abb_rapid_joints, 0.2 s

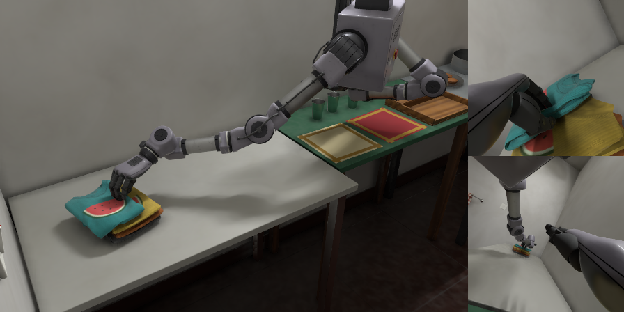R joints -58 -2 137 -89 60 89, 167 -25 966, 30 70 -65, 47 48 74, 29, tips 55 104 74, 30 143 97, 5 154 102, -20 144 98, -44 122 85. L joints 37 32 40 -34 -48 74, 580 731 885, 15 40 -91, -31 -85 -42, 15, tips 15 -30 124, 21 -58 125, 5 -61 125, -12 -61 122, -31 -61 109. Torso joints 428. Base. Camera -250 1569 1703, 38 -76 -52, -90 -44 -2
T_ROB_R: MoveAbsJ [-58.4,-2.5,136.5,-89.3,60.2,89.2], vmax, fine, tool0;
T_ROB_R: g_MoveTo 29.3;
T_ROB_R: Set_thumb [55.3,103.9,74.0];
T_ROB_R: Set_index [30.2,142.8,97.4];
T_ROB_R: Set_middle [5.0,153.7,102.2];
T_ROB_R: Set_ring [-20.1,144.4,97.9];
T_ROB_R: Set_little [-44.3,122.0,85.3];
T_ROB_L: MoveAbsJ [37.0,31.5,39.7,-34.3,-47.7,74.5], vmax, fine, tool0;
T_ROB_L: g_MoveTo 14.7;
T_ROB_L: Set_thumb [15.2,-29.7,124.2];
T_ROB_L: Set_index [21.4,-58.2,125.1];
T_ROB_L: Set_middle [5.0,-60.7,125.3];
T_ROB_L: Set_ring [-12.0,-60.5,121.8];
T_ROB_L: Set_little [-31.1,-61.5,109.3];
Set_torso [428.0];
Set_base [0.0,0.0,0.0];

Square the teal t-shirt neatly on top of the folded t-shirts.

T_ROB_R: g_MoveTo 28.9;
T_ROB_R: Set_index [30.2,142.6,97.6];
T_ROB_R: Set_middle [5.0,153.4,102.4];
T_ROB_R: Set_ring [-20.1,143.7,97.9];
T_ROB_R: Set_little [-44.3,122.0,85.4];
T_ROB_L: MoveAbsJ [37.4,31.6,38.8,-34.5,-47.2,74.7], vmax, fine, tool0;
T_ROB_L: g_MoveTo 7.2;
T_ROB_L: Set_thumb [15.3,-33.7,124.3];
T_ROB_L: Set_index [21.4,-54.2,125.1];
T_ROB_L: Set_middle [5.0,-55.7,125.3];
T_ROB_L: Set_ring [-12.0,-55.5,121.8];
T_ROB_L: Set_little [-30.1,-56.5,109.3];
